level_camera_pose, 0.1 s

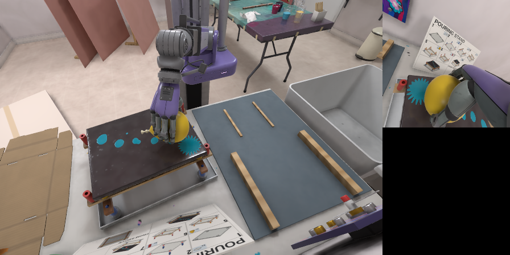R -64 419 357, 0 100 0, -19 0 -98, 88, tips 15 -5 122, 21 99 120, 4 98 122, -13 97 119, -28 94 102. Base. Camera 639, -2 76 64, 100 3 0
R484605339500600500481500402088t500500500i500500500m500500500r500500500l500500500 B500500500

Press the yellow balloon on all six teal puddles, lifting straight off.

R482609340500600500481500402074t500506501i500499500m500498500r500498500
